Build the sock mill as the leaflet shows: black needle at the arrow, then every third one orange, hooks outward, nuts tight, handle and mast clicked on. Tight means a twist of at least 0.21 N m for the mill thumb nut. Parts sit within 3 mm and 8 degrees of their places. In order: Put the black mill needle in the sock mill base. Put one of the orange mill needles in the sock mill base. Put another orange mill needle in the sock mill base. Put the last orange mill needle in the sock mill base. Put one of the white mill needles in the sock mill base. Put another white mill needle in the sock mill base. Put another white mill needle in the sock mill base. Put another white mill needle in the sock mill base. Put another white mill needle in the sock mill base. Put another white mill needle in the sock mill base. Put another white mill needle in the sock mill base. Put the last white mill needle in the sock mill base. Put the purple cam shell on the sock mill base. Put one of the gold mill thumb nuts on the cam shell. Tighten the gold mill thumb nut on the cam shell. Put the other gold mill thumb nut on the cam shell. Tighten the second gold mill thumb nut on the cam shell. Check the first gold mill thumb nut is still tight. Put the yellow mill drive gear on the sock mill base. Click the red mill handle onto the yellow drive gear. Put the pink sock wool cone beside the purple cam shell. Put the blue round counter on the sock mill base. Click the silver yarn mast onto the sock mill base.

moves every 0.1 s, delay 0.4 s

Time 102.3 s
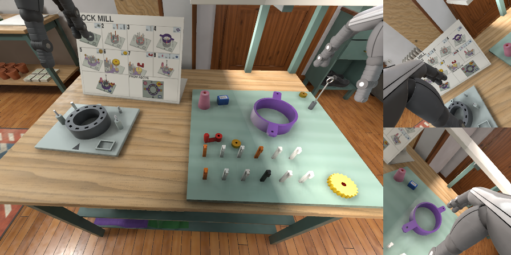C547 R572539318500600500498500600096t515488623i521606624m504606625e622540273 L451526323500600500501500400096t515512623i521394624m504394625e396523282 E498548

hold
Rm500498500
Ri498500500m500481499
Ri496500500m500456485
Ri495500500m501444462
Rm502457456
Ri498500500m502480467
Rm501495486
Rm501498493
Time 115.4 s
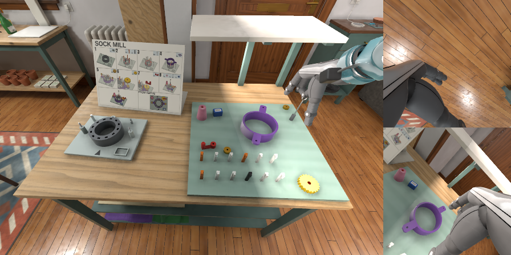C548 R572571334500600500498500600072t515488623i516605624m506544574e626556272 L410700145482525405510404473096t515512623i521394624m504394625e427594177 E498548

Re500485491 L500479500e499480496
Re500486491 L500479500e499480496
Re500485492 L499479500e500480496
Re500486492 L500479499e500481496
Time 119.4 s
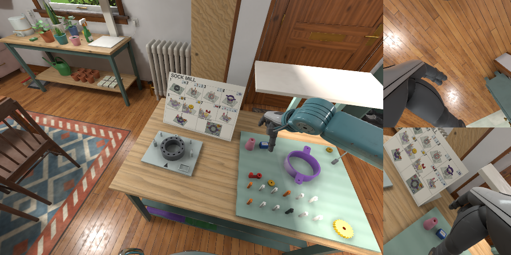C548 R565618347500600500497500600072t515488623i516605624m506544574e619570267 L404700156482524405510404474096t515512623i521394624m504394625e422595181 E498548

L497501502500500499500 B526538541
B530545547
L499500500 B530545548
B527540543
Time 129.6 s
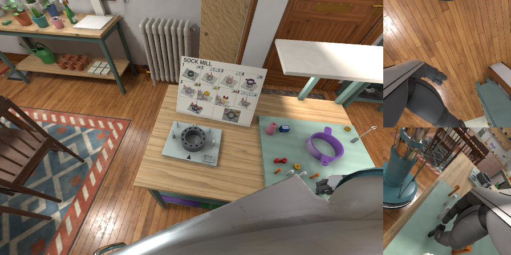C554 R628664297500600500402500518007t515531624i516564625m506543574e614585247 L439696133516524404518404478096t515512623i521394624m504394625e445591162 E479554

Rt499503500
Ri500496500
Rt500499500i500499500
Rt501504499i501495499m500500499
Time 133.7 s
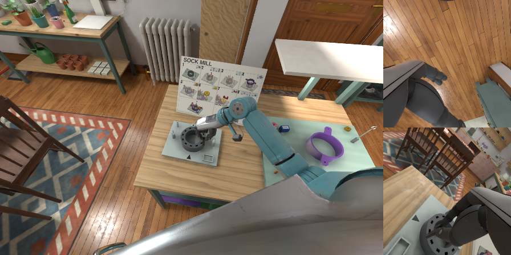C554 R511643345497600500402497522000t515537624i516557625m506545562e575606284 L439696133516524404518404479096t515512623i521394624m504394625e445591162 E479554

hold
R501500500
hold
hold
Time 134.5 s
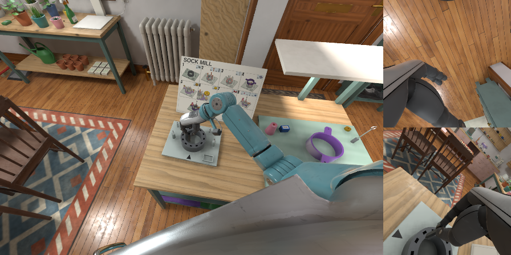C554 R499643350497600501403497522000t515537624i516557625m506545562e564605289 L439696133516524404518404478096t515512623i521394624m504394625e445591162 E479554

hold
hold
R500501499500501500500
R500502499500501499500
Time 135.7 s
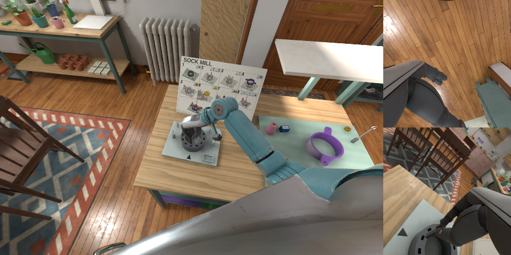C554 R500646347498600501404497528000t515537624i516557625m506545562e566607285 L439696133516524404518404478096t515512623i521394624m504394625e445591162 E479554

R500505500
R500503500
R500502500
R500502500
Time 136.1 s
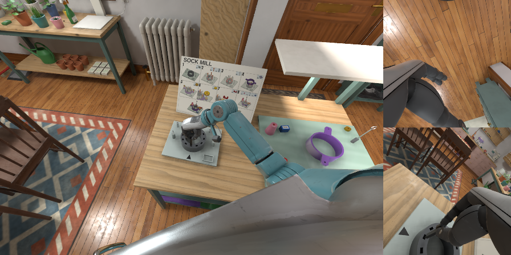C554 R500648348498600501404497528000t515537624i516557625m506545562e565607285 L439696133516524404518404478096t515512623i521394624m504394625e445591162 E479554

R500503500
R500503500
R500503500
R500503500
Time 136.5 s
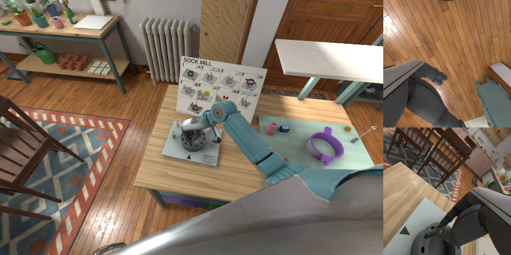C554 R500650348498600501404497528000t515537624i516557625m506545562e565607285 L439696133516524404518404478096t515512623i521394624m504394625e445591162 E479554

R500504500
R500505500
R500506500
R500506500
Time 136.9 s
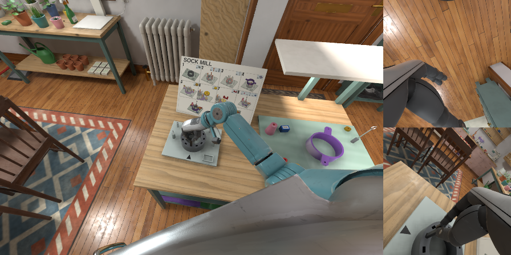C554 R500651348498600501404497528000t515537624i516557625m506545562e565607285 L439696133516524404518404478096t515512623i521394624m504394625e445591162 E479554

R500506500
R500505500
R500505500
R500506500
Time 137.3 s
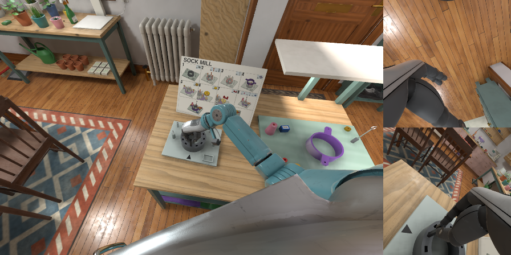C554 R500653348498600501404497528000t515537624i516557625m506545562e565607284 L439696133516524404518404478096t515512623i521394624m504394625e445591162 E479554

R500506500
R501505500
R501504500
hold
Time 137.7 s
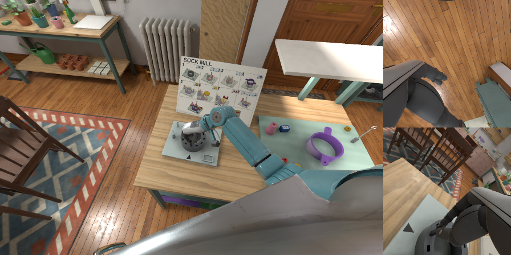C554 R500656348498600501404497528000t515537624i516557625m506545562e565607284 L439696133516524404518404478096t515512623i521394624m504394625e445591162 E479554

hold
hold
Rt502506498i501494498
Rt500501500i500499500
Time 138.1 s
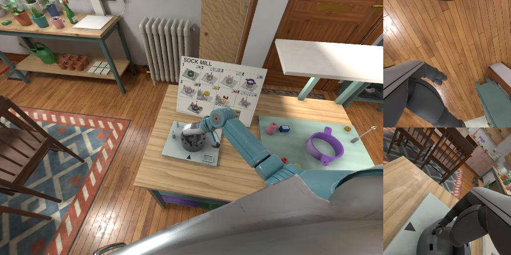C554 R500658348497600501404497528000t515537624i516557625m506545562e565607284 L439696133516524404518404478096t515512623i521394624m504394625e445591162 E479554

Rt500499500i500501500
Rt500498500i500502500
Rt500498500i500502500
Rt500497500i500503500
Rt500492500i499508500m500499504
Rt500492500i499508500
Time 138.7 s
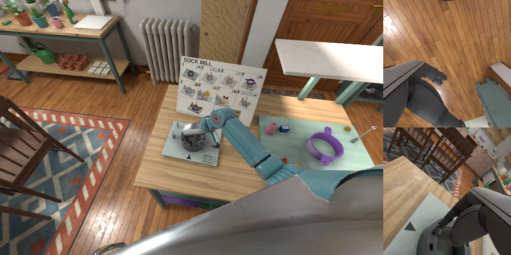C554 R500658348497600501404497528001t515535624i516558625m506545562e565607284 L439696133516524404518404478096t515512623i521394624m504394625e445591162 E479554

Rm500499508
Rm500500504
Ri500501500m500500503
Rt500499500m500500502
hold
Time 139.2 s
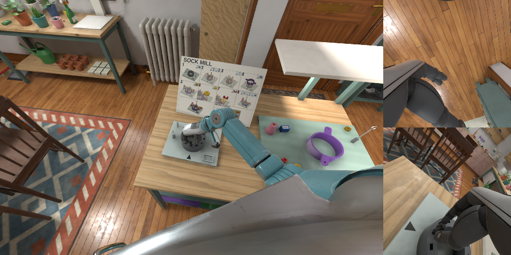C554 R500658348498600501404497528011t515529624i516565625m506544565e565607284 L439696133516524404518404478096t515512623i521394624m504394625e445591162 E479554

Rm500500502
Rm500500502
Rm500500502
Rm500500502
R500494500m500500502
R500483500
R504476499500501500500
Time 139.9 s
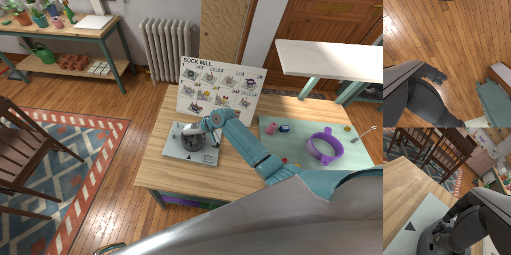C554 R500658348498600501404497528015t515526624i515568625m507543572e565607284 L439696133516524404518404478096t515512623i521394624m504394625e445591162 E479554

R512474496500502500500
R527476492500504500500
R543479488500507500500e530501479
R553483486499511500500e534500470
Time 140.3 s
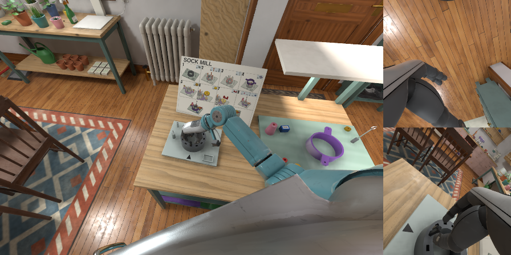C554 R501653348498600501404497528015t515525624i515568625m507543574e565607284 L439696133516524404518404479096t515512623i521394624m504394625e445591162 E479554

R557487484499516500500e535498464
R558490484499519499500e532496460
R559493484499521499500e527495457
R559495484500522499500e522493455
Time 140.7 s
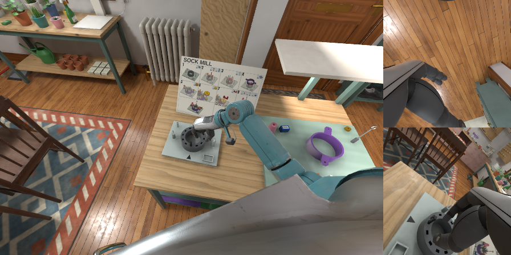C554 R514643344497600502407497536015t515525624i515568625m507543574e574607279 L439696133516524404518404478096t515512623i521394624m504394625e446591162 E479554

R559498484500523499500e516492454
R559501484499523499500e510491456
R559504484499523500500
R559507485500523500500
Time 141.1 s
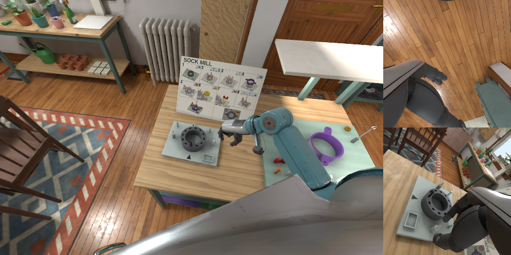C554 R540639337498600502421498561015t515525624i515568625m507543574e588606263 L439696133515524404518404478096t515512623i521394624m504394625e445591162 E479554

R559509484499523499500
R558510484499523499500
R558512484499523499500
R558514484499523499500
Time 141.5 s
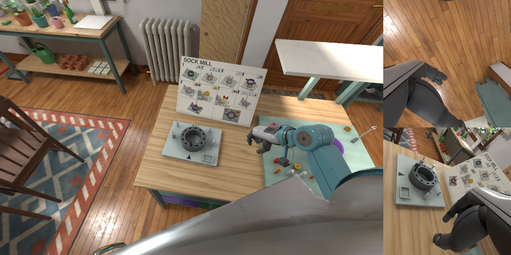C554 R565639330498600501446498584015t515525624i515568625m507543574e593602244 L439696133515524404518404479096t515512623i521394624m504394625e445591162 E479554

R557515485500522499500e502491484
R556516485500520499500e505491488
R556517485500518499500
R552517486500514500500
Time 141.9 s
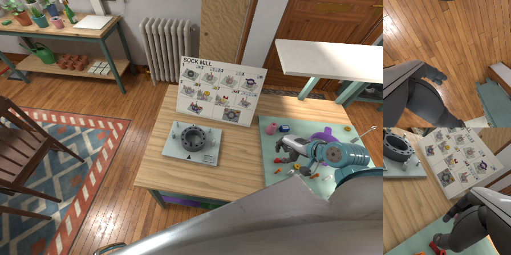C554 R590644324499600500478499597015t515525624i515568625m507543574e593598231 L439696133516524404518404478096t515512623i521394624m504394625e446591162 E479554

R546515488500510500500
R538512490500506499500
R529510492500503499500
R519506495
